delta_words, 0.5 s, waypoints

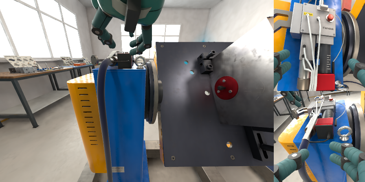R -35 -30 253, -25 43 87, 97 13 21, 34, tips 0 -26 145, 12 25 146, -12 25 146. L -81 -83 427, 17 85 49, 98 -20 1, 99, tips 0 58 145, 12 -58 147, -12 -57 147. Base. Head 0 20. Camera 1065, 0 34 94, 100 0 0

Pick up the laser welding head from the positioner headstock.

R left 39 down 15 near 11 tipaway 6 cw 1 tipleft 4 open 1t500500500i500500500m500500500 L right 4 down 10 away 15 tipnear 2 tipright 2 close 1t500500500i500500500m500500500 B500500500
